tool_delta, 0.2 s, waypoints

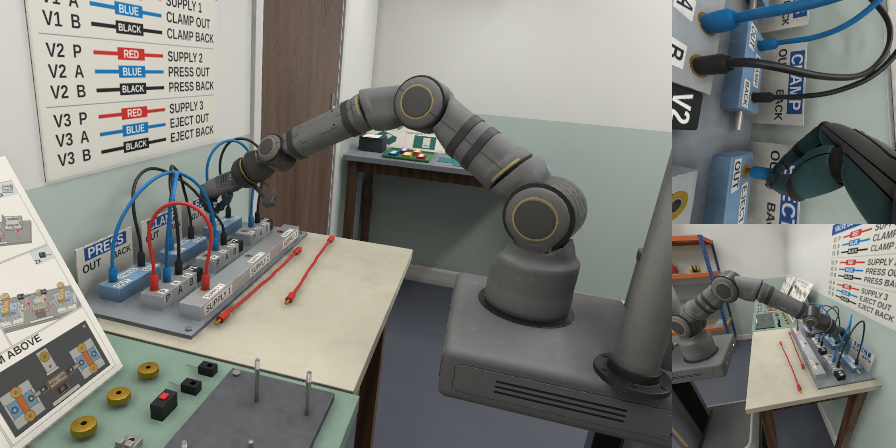R -250 326 1043, -25 78 58, -95 -7 -32, 0, tips 14 33 104, 13 48 106, 6 37 57. Base. Camera 402, 2 31 95, 100 -7 0

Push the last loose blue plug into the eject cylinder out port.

R507497509500500500501t500508497i501492497m500500500
